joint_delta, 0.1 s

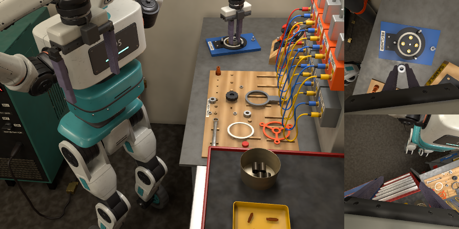R joints 159 42 -115 94 -39 111 -130, 330 -230 450, 0 0 -100, 0 100 0, 128. L joints 64 119 -83 95 102 -74 -52, 183 659 83, 0 -1 -100, 45 89 -1, 26. Torso joints 388. Base. Camera 944 -629 954, -51 55 -66, 77 63 -7

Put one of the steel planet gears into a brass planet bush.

L508487468409513509356489
